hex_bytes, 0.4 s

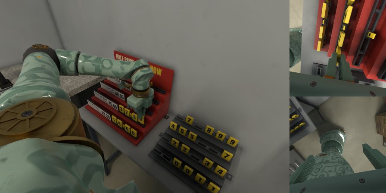R 286 125 -78, 0 100 0, 56 0 -83, 110. L -15 443 429, 0 100 0, 63 0 78, 7. Base. Head 56 38. Camera 552, 0 62 78, 100 0 0

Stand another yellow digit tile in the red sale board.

8008008008008008000008008088B77EB812800FFF800800800800800
